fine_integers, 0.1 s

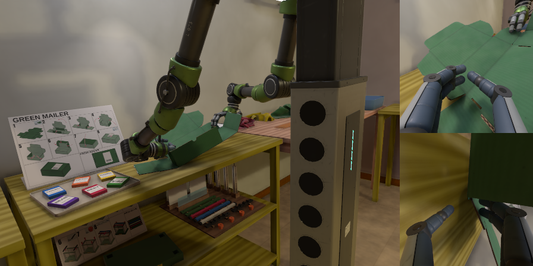R 500 -233 104, 8 84 -54, 6 54 84, 45, tips 0 -32 145, 12 31 147, -12 30 147. L 563 50 80, 54 -84 -8, -82 -51 -25, 2, tips 0 10 145, 12 -9 147, -12 -9 147. Base. Camera -368 765 373, 69 -69 -21, -72 -70 -7
49987,-23331,10432,1435,27188,14799,4542,0,-3178,14528,1152,3102,14658,-1151,3046,14666,56309,4965,8023,16292,-11678,17216,226,0,1033,14493,1152,-903,14704,-1151,-903,14661,0,0,0

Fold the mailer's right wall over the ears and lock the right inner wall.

50065,-23320,10358,1452,27210,14795,4433,0,-3154,14519,1152,3055,14683,-1152,2798,14602,55726,4497,7801,15760,-11584,17714,223,0,1018,14481,1151,-890,14707,-1152,-956,14701,9,-3,-4
